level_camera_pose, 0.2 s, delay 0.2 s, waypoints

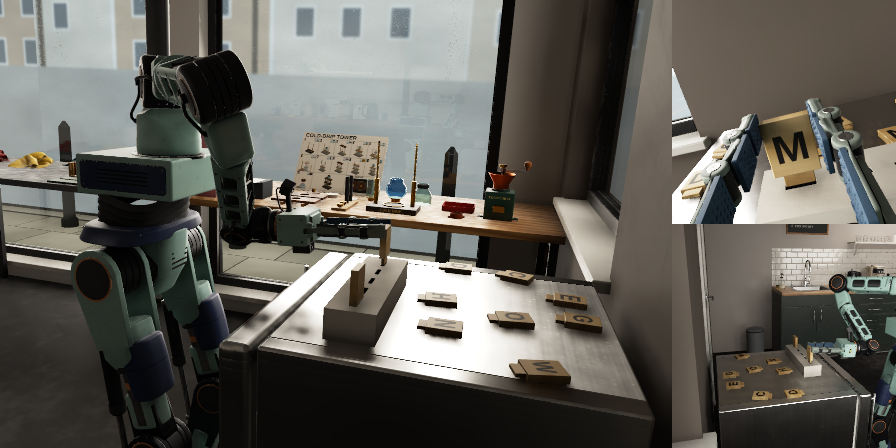R 86 238 1026, 96 -8 -28, -28 -1 -96, 45. Base. Camera 1205, 1 22 98, 100 -4 0
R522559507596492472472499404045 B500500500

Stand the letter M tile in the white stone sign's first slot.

R521562507596492472472499404035
